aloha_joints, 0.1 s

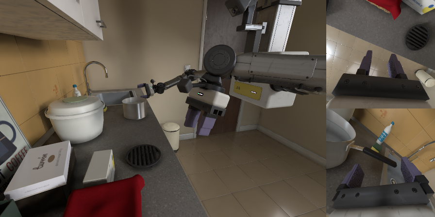R joints 62 68 -78 89 -43 -16 -102, 669 -461 131, 99 13 -9, 15 -67 73, 94. L joints 106 60 -98 99 -97 83 55, 576 381 224, 33 9 -94, 27 -96 0, 42. Torso joints 356. Base. Camera 742 707 407, -21 -92 -34, -98 22 -1
[1.851, 1.048, -1.719, 1.728, -1.701, 1.441, 0.952, 0.44, 1.086, 1.181, -1.364, 1.551, -0.745, -0.287, -1.780, 1.00, 0.356, 0.000, 0.000, 0.000]

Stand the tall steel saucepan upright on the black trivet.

[1.851, 1.048, -1.719, 1.728, -1.701, 1.440, 0.952, 0.44, 0.899, 1.103, -1.128, 1.454, -1.155, -0.230, -1.526, 1.00, 0.356, 0.000, 0.000, 0.000]
